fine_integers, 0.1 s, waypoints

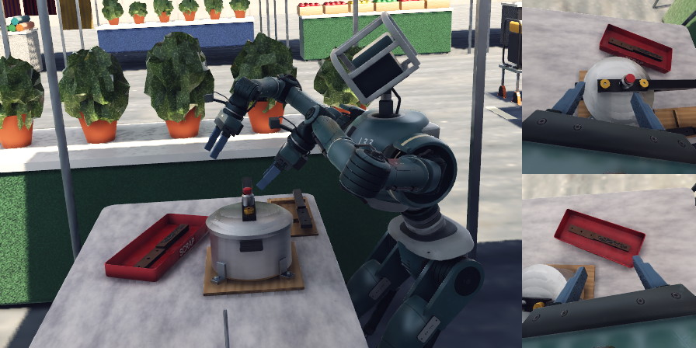R 450 -299 278, 56 -5 -83, -6 -100 2, 80. L 392 37 276, 60 -34 -73, -49 -87 0, 80. Base. Camera 888 1583 793, -28 -91 -30, -95 31 -5
45015,-29919,27790,29699,-779,9112,7990,39192,3679,27619,26687,-6949,10588,8029,0,0,0

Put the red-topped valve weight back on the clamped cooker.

45102,-29859,27793,29682,-956,9007,7990,39516,7368,29845,27651,-7157,8777,8027,35,-14,-1
